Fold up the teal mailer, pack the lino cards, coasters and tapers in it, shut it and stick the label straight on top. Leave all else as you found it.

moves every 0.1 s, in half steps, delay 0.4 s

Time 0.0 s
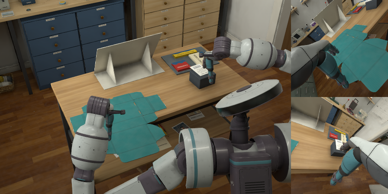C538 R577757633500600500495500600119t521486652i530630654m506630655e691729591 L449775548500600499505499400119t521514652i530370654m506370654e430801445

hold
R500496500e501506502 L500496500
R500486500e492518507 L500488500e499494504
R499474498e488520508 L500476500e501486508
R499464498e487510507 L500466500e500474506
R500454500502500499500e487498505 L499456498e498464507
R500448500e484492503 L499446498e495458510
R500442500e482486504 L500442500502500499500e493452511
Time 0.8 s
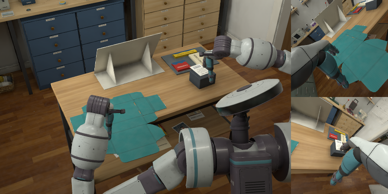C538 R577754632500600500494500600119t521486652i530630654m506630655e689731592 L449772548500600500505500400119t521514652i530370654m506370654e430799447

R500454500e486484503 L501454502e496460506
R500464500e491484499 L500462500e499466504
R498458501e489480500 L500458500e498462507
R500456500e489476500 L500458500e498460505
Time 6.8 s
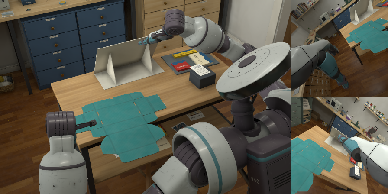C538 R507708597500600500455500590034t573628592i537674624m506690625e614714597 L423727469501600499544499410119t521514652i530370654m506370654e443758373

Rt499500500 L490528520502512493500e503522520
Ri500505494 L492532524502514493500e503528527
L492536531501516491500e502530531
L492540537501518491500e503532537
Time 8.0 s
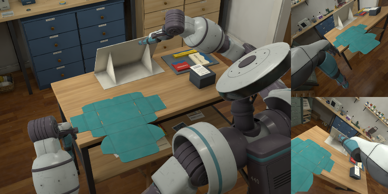C538 R507708597500600501455500590033t572628592i537672626m506690625e614714597 L420749490518598499509497400119t521514652i530370654m506370654e443775394

L530548598508534493500e504526583
Ri500500499 L538546601509536495500e505522585
Ri501505494 L544544606511538496500e506518589
L551540609511538496500e507514593
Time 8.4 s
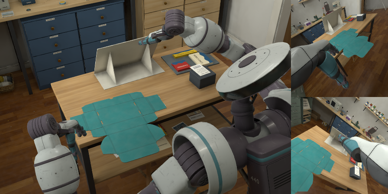C538 R507708597500600501455500590034t572628592i537674624m506690625e614714597 L423760507525597498486501401119t521514652i530370654m506370654e444782410

L556534612509538497500e508508595
L562530610510538499500e508502595
Ri500500499 L568524610511538500500e507498593
L571522606511536502500e509492592
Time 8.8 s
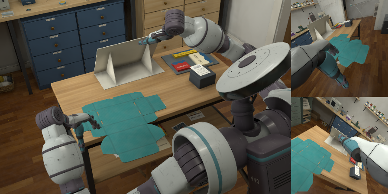C538 R507708597500600501455500590034t572628592i537674624m506690625e614714597 L432770530528596497459508409119t521514652i530370654m506370654e444785429

L574516603511536502500e511486592
Ri500505494 L576512601511536502500e510480590
L577512594510536505500e510478588
L575508588511534507500e511474585
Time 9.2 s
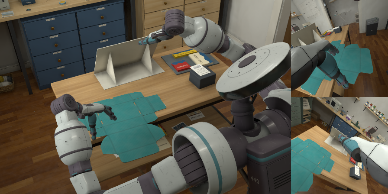C538 R507708597500600500455500590033t572628592i537672626m506690625e614714597 L446776553527596495435514425119t521514652i530370654m506370654e445784450

L574504582511534507500e511470581
L572502577509532507500e512466576
Ri500500499 L569502569509530507500e513466572
L564500562509528507500e512464566
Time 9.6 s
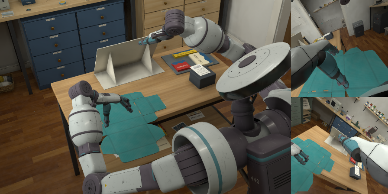C538 R507708597500600500455500590034t572628592i537674624m506690625e614714597 L462778574522597495417516446119t521514652i530370654m506370654e447779470

Ri500500499 L560500555507526508500e513464561
Ri501505493 L554500551507524508500e514464557
L548500545507522508500e514466550
L542498540505520509500e512466545
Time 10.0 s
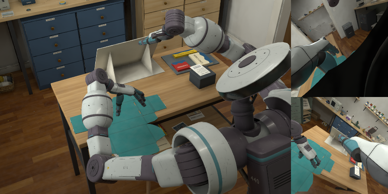C538 R507708597500600500455500590033t572628592i537672626m506690625e614714597 L476779589515599496406513468119t521514652i530370654m506370654e450771486

L535498534505516509500e510468539
L531498529505514507500e509472533
L526498525505514507500e508476529
L520500521504512505500e507480525
